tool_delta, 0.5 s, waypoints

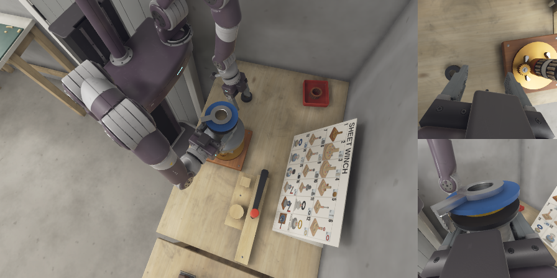R -30 711 343, 59 4 81, 81 -1 -59, 74. L 43 883 524, 28 94 -22, -61 0 -79, 72. Base. Camera 1033, -10 92 37, 99 11 0

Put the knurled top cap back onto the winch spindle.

R447482534499501501491 L454423546506468472513 B500500500
